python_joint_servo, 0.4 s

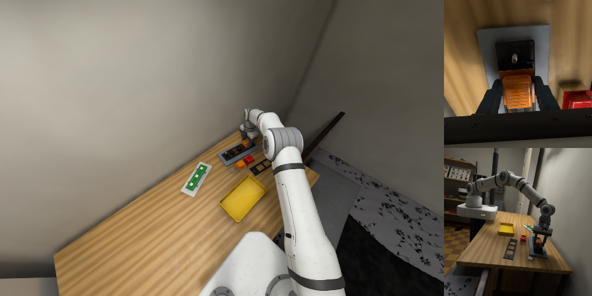R joints -49 67 53 0 61 -120, 538 540 930, -1 -1 -100, -20 -98 1, 46. Torso joints 606. Base. Head 45 50. Camera -22 205 1633, 46 45 -77, 71 -71 0
arm.servo_j([-0.848, 1.161, 0.920, -0.004, 1.073, -2.091])
arm.gripper.move(0.046)
torso.move(0.606)
base.move(0.000, 0.000, 0.000)
head.move(0.783, 0.871)

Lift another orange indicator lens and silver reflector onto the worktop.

arm.servo_j([-0.847, 1.145, 0.924, -0.004, 1.084, -2.091])
arm.gripper.move(0.040)
